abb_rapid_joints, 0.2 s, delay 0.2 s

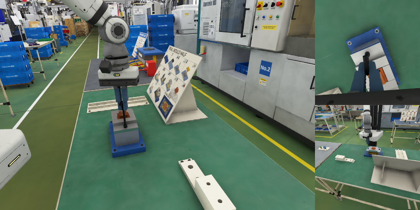R joints -31 22 113 0 45 124, 465 246 158, 0 0 -100, -100 4 0, 6. Torso joints 512. Base. Camera 598 -315 405, -4 91 -40, 100 2 -4
MoveAbsJ [-31.4,22.4,113.0,-0.3,44.7,123.7], vmax, fine, tool0;
g_MoveTo 5.5;
Set_torso [512.1];
Set_base [0.0,0.0,0.0];

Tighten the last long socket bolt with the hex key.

MoveAbsJ [-33.1,20.1,111.1,-0.4,48.7,97.5], vmax, fine, tool0;
g_MoveTo 0.1;
